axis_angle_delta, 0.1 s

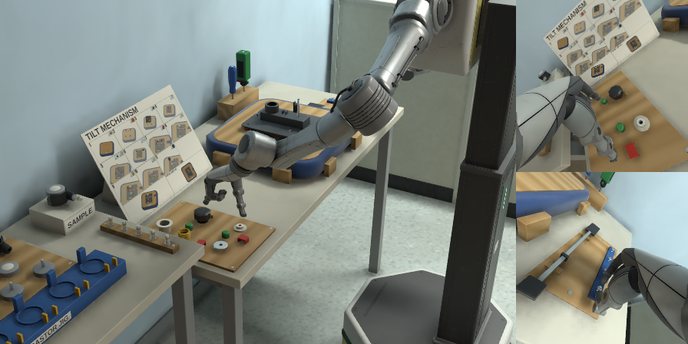R 424 -436 16, 0 0 -100, 100 1 0, 7, tips 17 34 123, 18 68 124, 7 47 80, -11 43 71. L 447 573 100, 0 0 -100, -100 -1 0, 72, tips 9 10 133, 17 -110 135, 7 -47 81, -10 -43 71. Base. Camera -458 1999 1116, 43 -77 -48, -87 -49 0

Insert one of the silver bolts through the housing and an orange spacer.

right position: 0.0 0.0 0.0; gripper: 0.4; thumb: 0.1 0.4 0.0; index: 0.0 -0.3 0.0; middle: 0.0 0.0 -0.1; ring: -0.1 0.0 0.0
left gripper: 7.2; thumb: 0.1 0.0 0.0; index: 0.0 -0.2 0.0; middle: 0.0 0.0 0.0; ring: 0.0 0.0 0.0
base: 0.0 0.0 0.0
